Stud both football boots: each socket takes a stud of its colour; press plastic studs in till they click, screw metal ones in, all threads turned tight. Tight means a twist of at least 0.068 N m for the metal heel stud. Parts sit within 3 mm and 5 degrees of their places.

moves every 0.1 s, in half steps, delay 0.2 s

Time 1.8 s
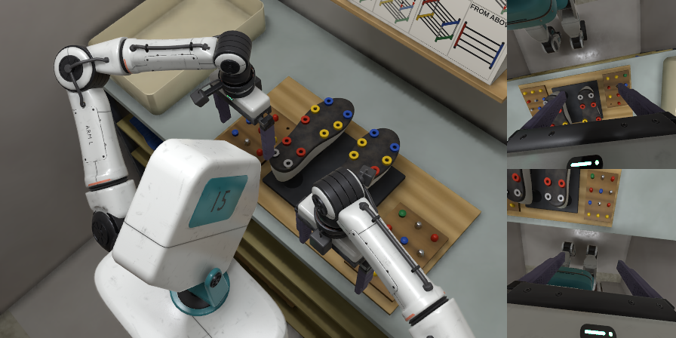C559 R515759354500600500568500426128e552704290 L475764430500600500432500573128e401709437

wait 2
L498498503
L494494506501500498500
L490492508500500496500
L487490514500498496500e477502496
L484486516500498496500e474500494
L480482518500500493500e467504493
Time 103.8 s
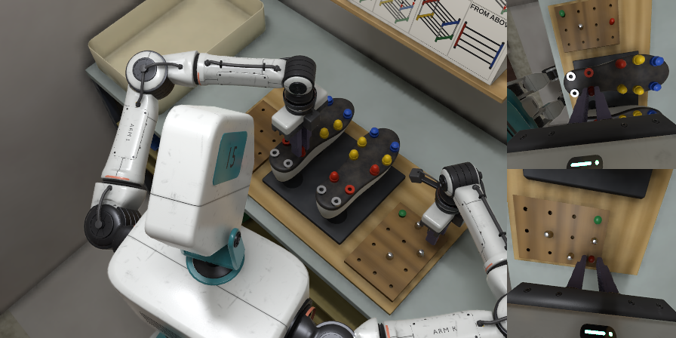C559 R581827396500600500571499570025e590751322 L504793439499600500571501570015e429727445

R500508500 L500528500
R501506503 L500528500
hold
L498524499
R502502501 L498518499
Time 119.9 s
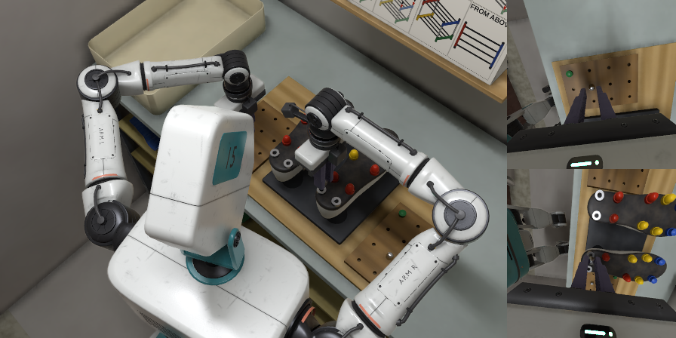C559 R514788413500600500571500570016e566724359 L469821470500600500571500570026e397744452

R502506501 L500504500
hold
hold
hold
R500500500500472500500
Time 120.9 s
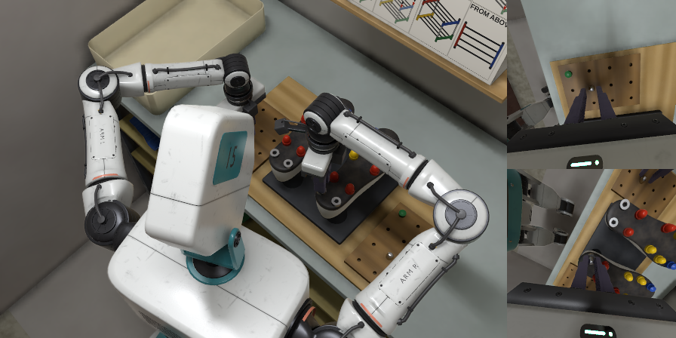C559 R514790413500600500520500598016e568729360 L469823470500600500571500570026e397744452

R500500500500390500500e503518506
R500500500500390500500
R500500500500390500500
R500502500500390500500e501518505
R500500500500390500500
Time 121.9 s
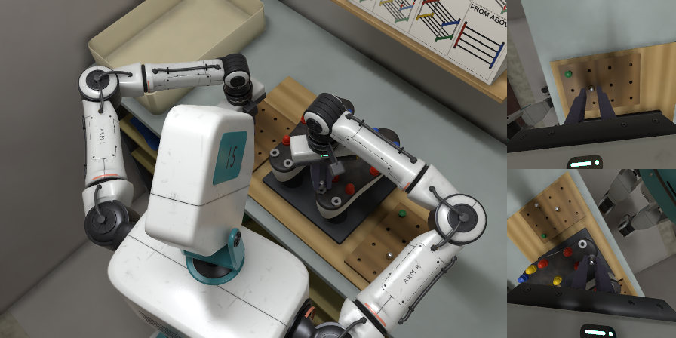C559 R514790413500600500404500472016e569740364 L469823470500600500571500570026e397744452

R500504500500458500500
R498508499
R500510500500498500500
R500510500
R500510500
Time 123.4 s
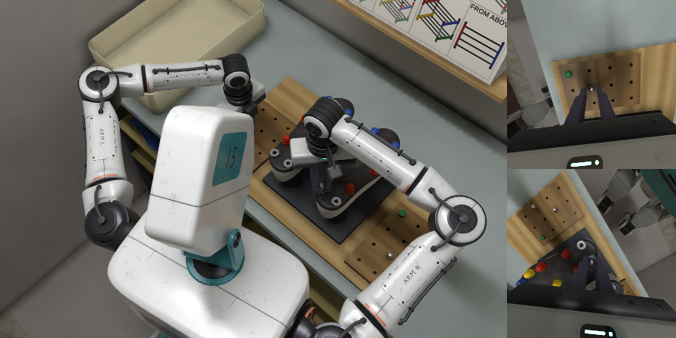C559 R514793413500600500401500516016e569740364 L469823470500600500571500570026e397744452

R500506500500612500500e500482493
R500506500500612500500
R500506500499612502500e499484495
R500506500499612502500
R500506500500612500500e497478494
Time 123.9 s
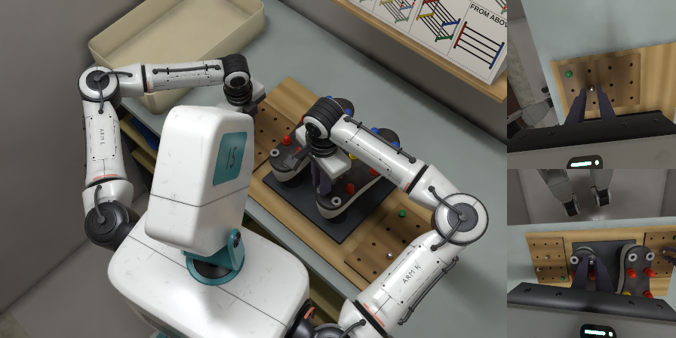C559 R514793413500600500463500593016e569735362 L469823470500600500571500570026e397744452

R499506502500612500500
R499506502500612500500
R499506502500612500500e495478493
R499504502500612500500
R499504502500612500500e493476492
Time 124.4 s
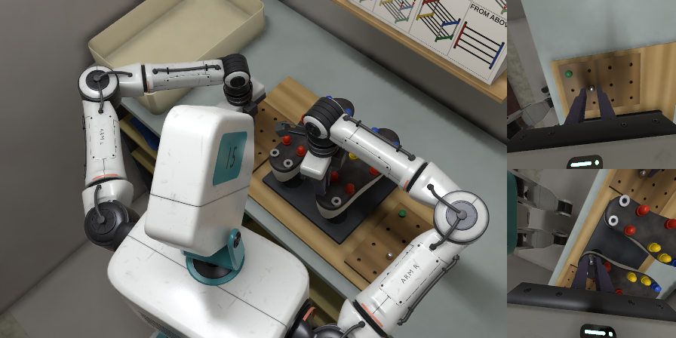C559 R514793413500600500561500579016e568729360 L469823470500600500571500570026e397744452

R499504502500610500500
R499502502500612500500e492474490
R499502502502612501500
R499500502500612500500e489470491
R499500502500612500500
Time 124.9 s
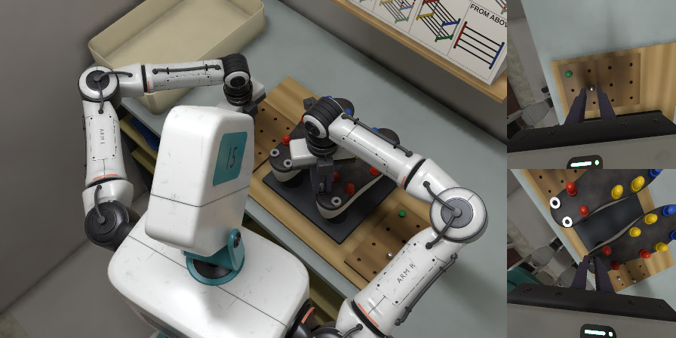C559 R514793413500600500599500488016e566722358 L469823470500600500571500570026e397744452

R499498502500610500500
R499498502500610500500e485470489
R499498502500610500500
R502496501501610498500
R502496501501610498500e478466487
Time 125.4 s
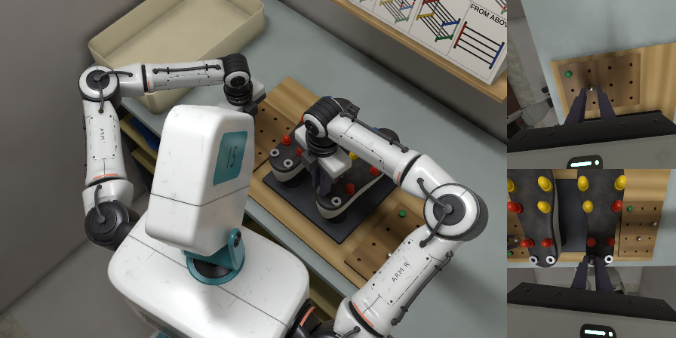C559 R514793413500600499540499409016e562715356 L469823470500600500571500570026e397744452

R500496500500606500500
R500496500500592500500
R500496500501572498500e481474493
R500496500501542498500
hold
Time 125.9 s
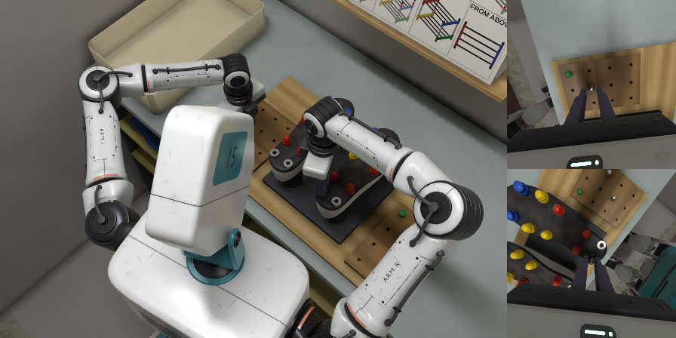C559 R514793413500600500454500411016e557707354 L469823470500600500571500570026e397744452

R500496500500502500500
hold
R500496500500500500510 L500500500
R500496500500500500508
hold
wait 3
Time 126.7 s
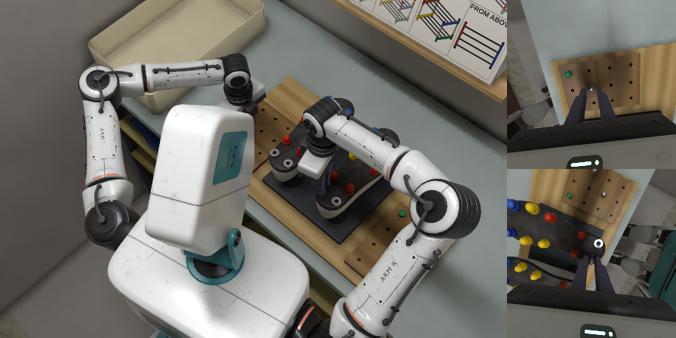C559 R514793413500600500448500414024e556706353 L469823470500600500571500570026e397744452

R500502500500494500500
R500502500500470500500
R501500498500442500500
R500500500500418500500e518522506
R500502500500400500500
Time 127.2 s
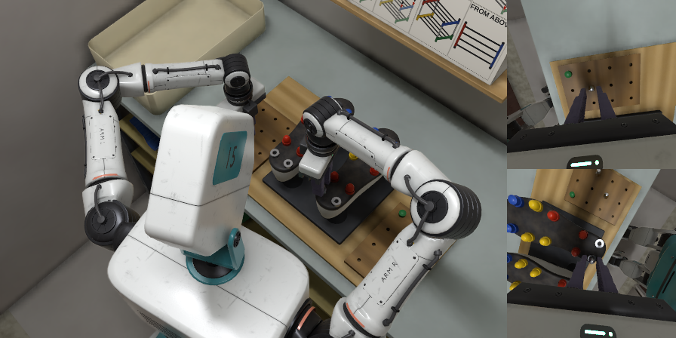C559 R514792413500600500462500407024e558709354 L469823470500600500571500570026e397744452

R500500500500392500500e518528508
R500500500500390500500
R500500500500390500500
R500502500500390500500e515528511
R500502500500390500500
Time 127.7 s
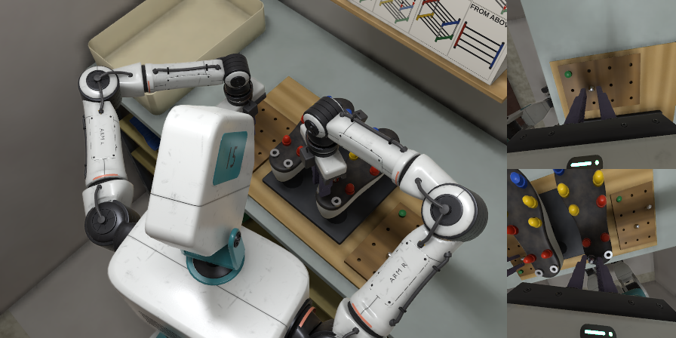C559 R514792413500600500554500416024e564717356 L469823470500600500571500570026e397744452

R500500500501390498500
R500500500501390498500e508524510
R500502500498390499500
R500502500498390499500e507522508
R500502500500390500500
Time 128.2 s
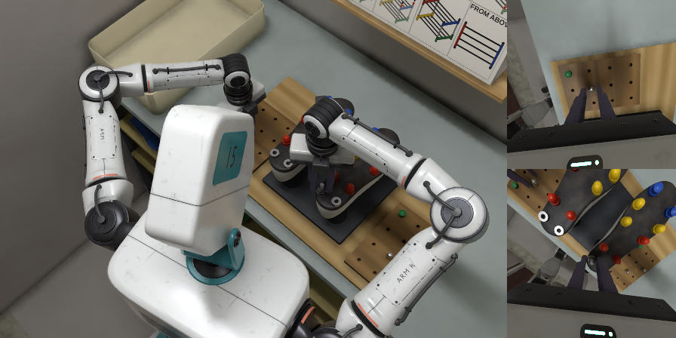C559 R514793413500600500600500503024e567724359 L469823470500600500571500570026e397744452

R500500500500390500500
R500500500500390500500e506522506
R500500500500390500500
R500500500500390500500
R500500500500390500500e503518506
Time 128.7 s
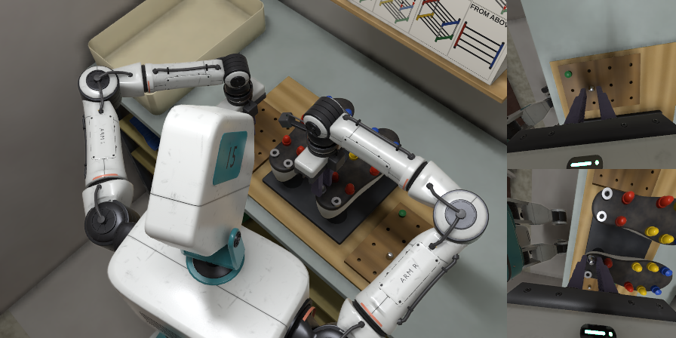C559 R514793413500600500549500587024e568731361 L469823470500600500571500570026e397744452

R500502500500390500500
R500502500501390498500
R500502500500390500500e501516505
R500500500500390500500
R500500500500392500500
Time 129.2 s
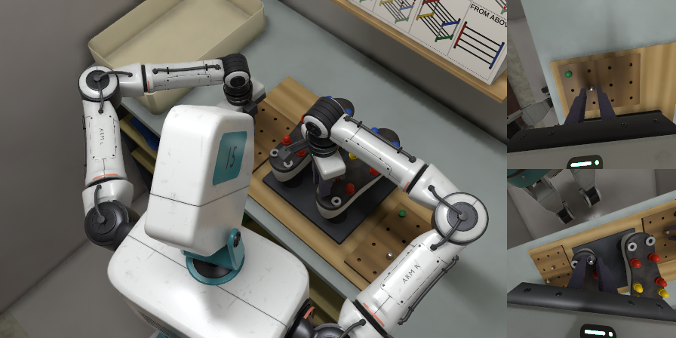C559 R514793413500600500450500587024e569736363 L469823470500600500571500570026e397744452

R500500500500390500500
R500500500500390500500e503516502
R500500500500390500500
R500502500500392500500
R500500500500408500500e501510503
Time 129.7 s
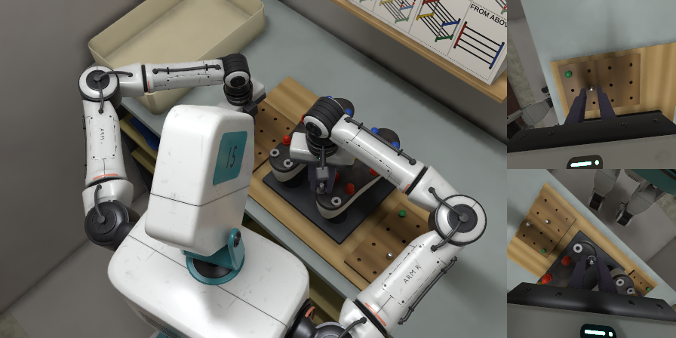C559 R514793413500600500400500502024e569741364 L469823470500600500571500570026e397744452

R500500500500428500500
R498500499500458500500
hold
R500500500
R500500500500500500476
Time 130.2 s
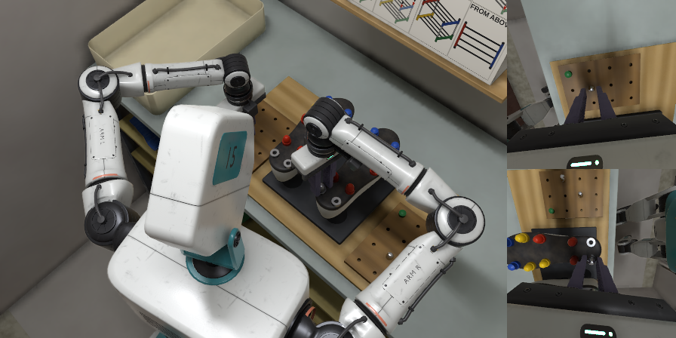C559 R514793413500600500419500441024e569743365 L469823470500600500571500570026e397744452

hold
hold
hold
hold
hold
hold
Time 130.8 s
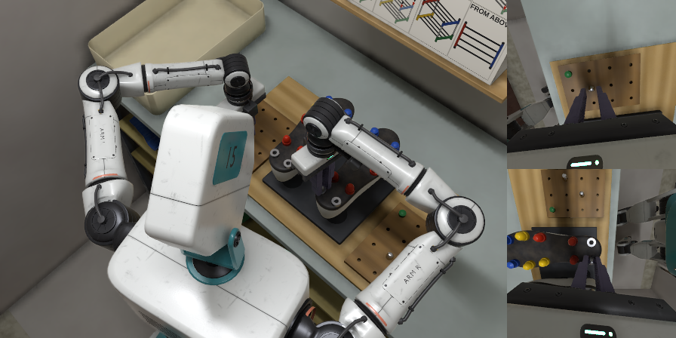C559 R514793413500600500419500441015e569743365 L469823470500600500571500570026e397744452

hold
R500500500500530500500
R500500500500560500500
R500500500500584500500e501484494
R500500500500600500500
R500500500500610500500
R500500500500610500500e499480495
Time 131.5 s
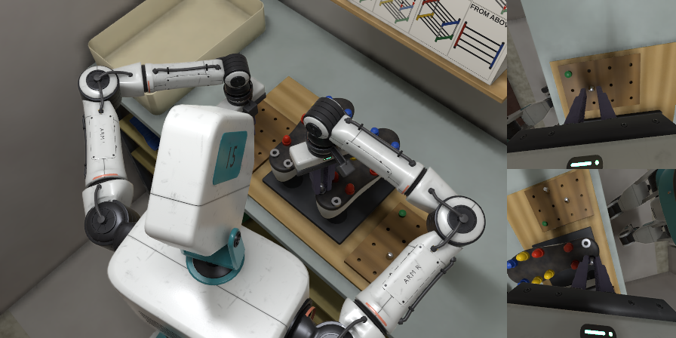C559 R514793413500600500401500486015e570741364 L469823470500600500571500570026e397744452

R500500500500610500500
R499500502500610500500
R500500500500610500500e499482495
R500500500500610500500
R500500500500610500500
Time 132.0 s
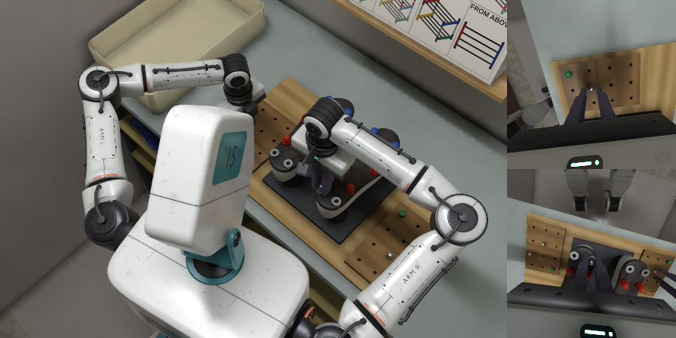C559 R514793413500600500437500577015e569736362 L469823470500600500571500570026e397744452

R500500500500610500500e497480494
R500500500500610500500
R500500500500610500500e495476493
R500500500500610500500
R500500500500610500500
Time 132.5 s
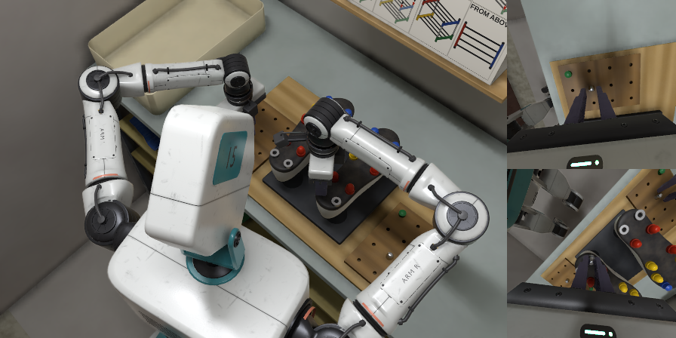C559 R514793413500600500534500594015e569731361 L469823470500600500571500570026e397744452

R500500500500610500500e492474493
R500500500500610500500
R500500500500610500500
R500500500500610500500e488472493
R500500500500610500500
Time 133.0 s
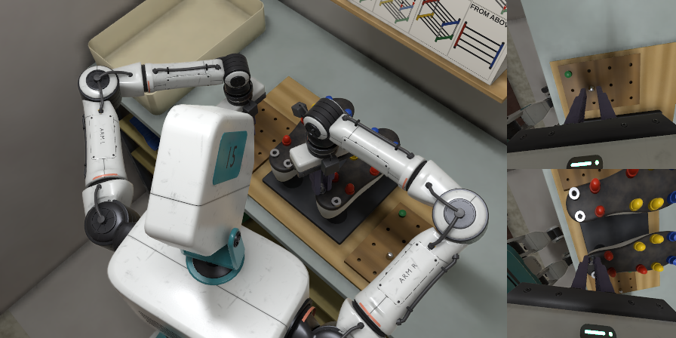C559 R514793413500600500598500519015e567725359 L469823470500600500571500570026e397744452

R500500500500610500500
R500500500500610500500e486472492
R500500500500610500500
R499500502500610500500e483468490
R499500502500610500500
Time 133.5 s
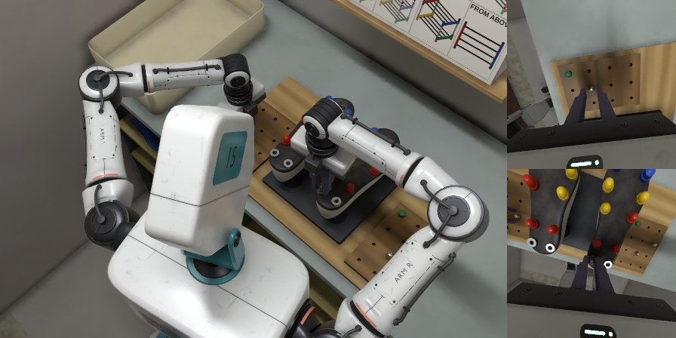C559 R514793413500600500567500425015e564717357 L469823470500600500571500570026e397744452

R499500502500610500500
R499500502500608500500e480470491
R499500502500592500500
R499500502500572500510
R499500502500542500509
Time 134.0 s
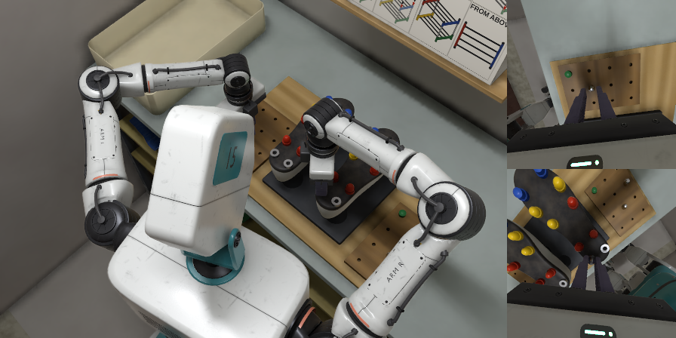C559 R514794413500600500472500404015e558709354 L469823470500600500571500570026e397744452

hold
hold
R501500498500494500500
R501500498500470500500 L500506500
R500500500500442500500e512512503 L500514500
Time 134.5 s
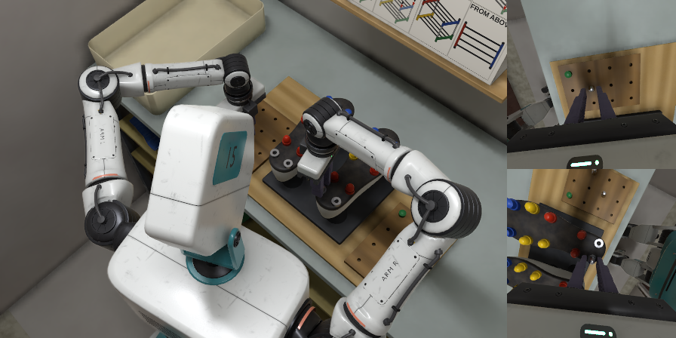C559 R514793413500600500449500414024e557708354 L469823470500600500571500570026e397744452

R500500500500416500500 L500520500
R500500500500400500500 L500520500
R500500500500392500500e518530508 L500518500
R502500501500390500500 L500514500
R500500500500390500500 L500510500
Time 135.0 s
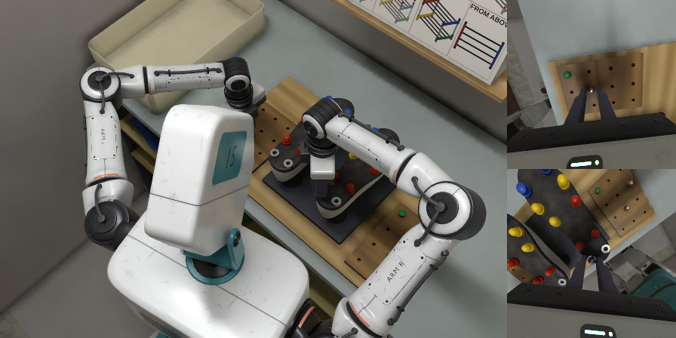C559 R514793413500600500515500401024e562714356 L469827470500600500571500570026e397746452

R500500500500390500500e514526508 L500508500
R501502498500390500500 L500506500
R500500500500390500500
R500500500501390498500e507522508 L500502500
R500500500501390498500
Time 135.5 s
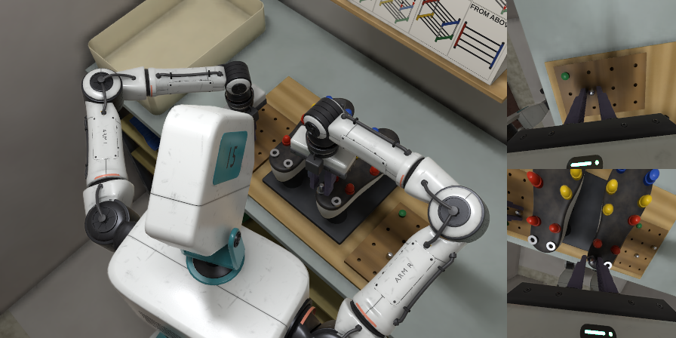C559 R514793413500600500593500463024e566723358 L469829470500600500571500570026e397747452

R500500500498390499500
R502502501498392499500e507522508
R500502500500390500500
R498500499500390500500
R500500500500390500500e504520505
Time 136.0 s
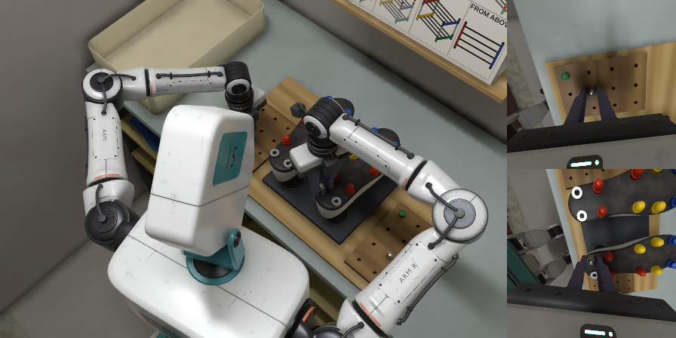C559 R514793413500600500580500560024e568729360 L469830470500600500571500570026e397747452

R500500500500390500500
R500500500500390500500
R500500500500390500500e503518506
R500500500500390500500
R500500500500390500500
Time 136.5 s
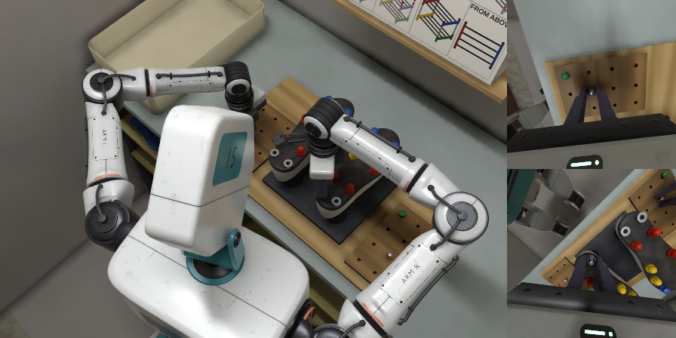C559 R514793413500600500489500599024e569735362 L469830470500600500571500570026e397747452

R500502500500390500500e502516504
R500500500502390501500
R500500500502390501500
R500500500500390500500e499514506
R500500500500390500500
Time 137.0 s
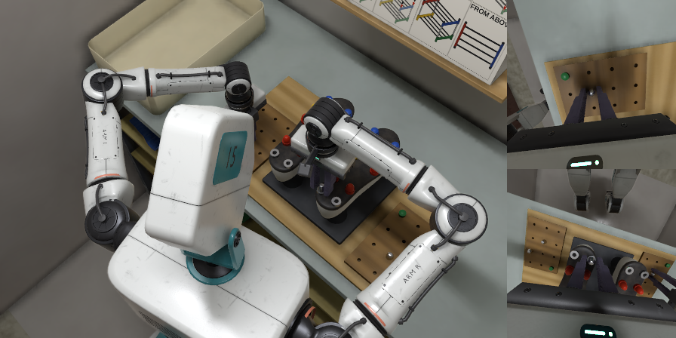C559 R514793413500600500409500542024e570740363 L469830470500600500571500570026e397747452

R500500500500394500500
R500500500500408500500
R500500500500428500500e498506503
R500500500500458500500
R500500500
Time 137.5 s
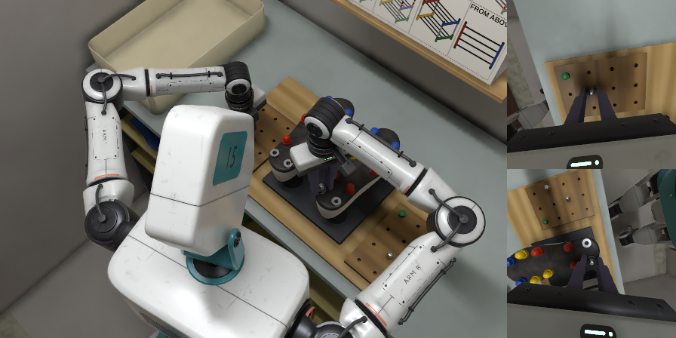C559 R514793413500600500413500451024e570743365 L469830470500600500571500570026e397747452

hold
R498500499500500500476
hold
R500500500
hold
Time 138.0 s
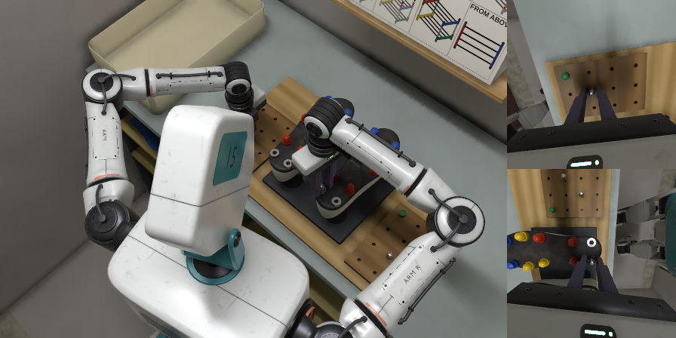C559 R514793413500600500419500441024e569743365 L469830470500600500571500570026e397747452

hold
hold
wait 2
R500500500500528500500 L500500500500500500475
R500500500500560500500
R500500500500586500500e500486496
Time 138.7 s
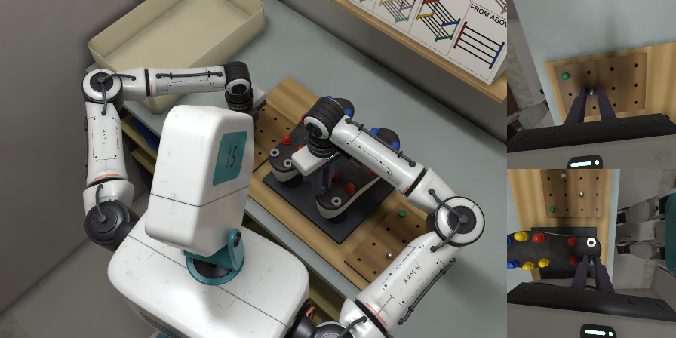C559 R514793413500600500415500448016e569743365 L469830470500600500571500570026e397747452

R500500500500602500500
R500500500500608500500
R500500500500610500500e499480495
R500500500500610500500
R500500500500610500500
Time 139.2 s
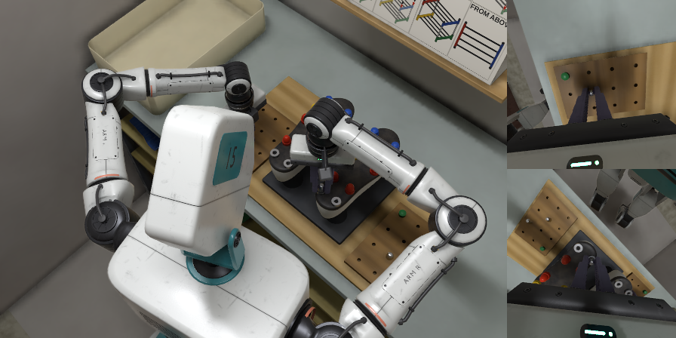C559 R514794413500600500407500537016e570739363 L469830470500600500571500570016e397747452

R500500500500610500500e498482496
R500500500500610500500 L500498500
R500500500500610500500e497478494 L500492500
R500500500500610500500 L500484500
R500500500500610500500 L500472500
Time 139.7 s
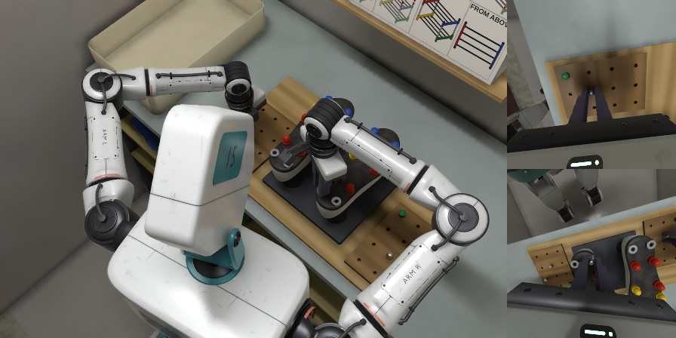C559 R514794413500600500483500599016e569734362 L469829470500600500571500570016e397747452

R500500500500610500500e494476494 L500460500
R500500500500610500500 L500448500
R500500500500610500500 L500438500e499472495
R500500500500610500500 L500426500e500466493
R500500500500610500500 L500418500e502464492
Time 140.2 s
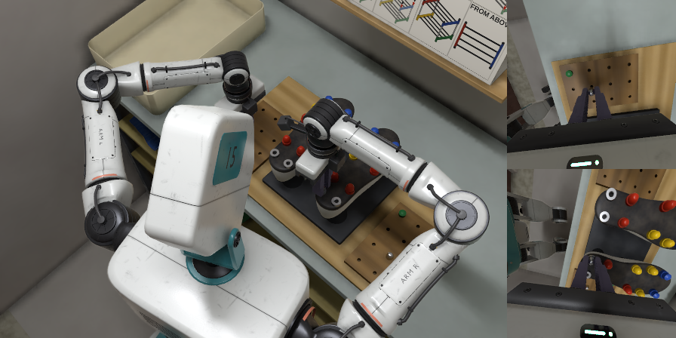C559 R514794413500600500576500565016e568729360 L469817470500600500571500570016e396742451

R500500500500610500500 L500416500e507464492
R500500500500610500500 L502420501
R500498500500610500500e489472491 L502426501
R500498500500610500500 L500436500
R500498500500610500500e487470490 L498448499
